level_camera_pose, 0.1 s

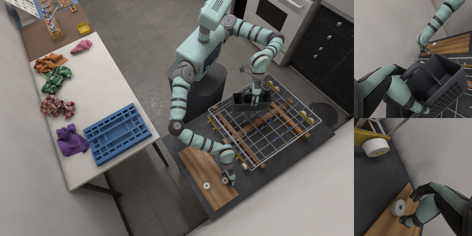R 168 1188 186, -29 94 -18, 53 0 -85, 45, tips 13 10 105, 20 68 105, 6 68 105. L 319 946 574, 0 100 0, -2 0 100, 72, tips 13 3 105, 20 -84 106, 6 -81 106. Base. Camera 2101, -9 89 44, 100 10 0
R542797296471594482553500415045t500500500i500500500m500500500 L580736394500600500498500600072t500500500i500500500m500500500 B500500500

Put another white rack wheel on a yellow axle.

R542799297471594482553500415046 L580736393500600500498500600057t501483501i499505501m500508500
